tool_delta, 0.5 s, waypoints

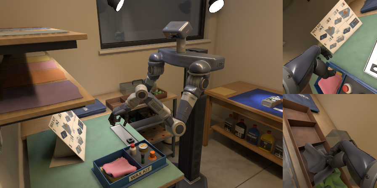R 28 659 1890, -7 100 4, -92 -8 39, 0, tips 15 36 125, 25 50 126, 3 47 125, -10 43 56, -22 42 51. L -142 554 998, -10 100 0, 99 10 -3, 44, tips 15 -17 124, 23 -76 125, 6 -76 125, -10 -40 66, -21 -39 60. Base. Camera 1576, -1 35 94, 100 3 0

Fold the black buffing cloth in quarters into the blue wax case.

R512511431480498515500t503525490i495487494m501490493r499500500l500500500 L499500500500500501499t500499500i500500500m500500500r500500500l500500500 B500500501
